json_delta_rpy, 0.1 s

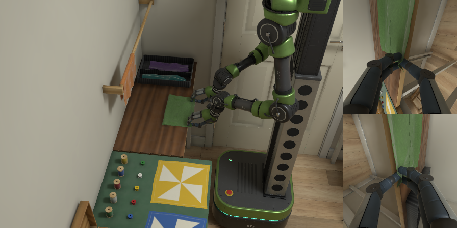R 411 -86 10, 85 0 -53, 53 1 85, 0, tips 0 -5 146, 12 5 147, -12 5 148. L 410 111 12, 84 1 -53, -53 -1 -85, 0, tips 0 6 146, 12 -4 147, -12 -5 147. Base. Camera 297 1669 1506, 10 -73 -68, -99 -14 0

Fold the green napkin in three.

{"right": {"position": {"x": 0.9, "y": 0.2, "z": 1.7}, "rotation": {"roll": 0.2, "pitch": 0.6, "yaw": 0.0}}, "left": {"position": {"x": 1.1, "y": 0.1, "z": 1.9}, "rotation": {"roll": -0.1, "pitch": 0.5, "yaw": -0.3}}}
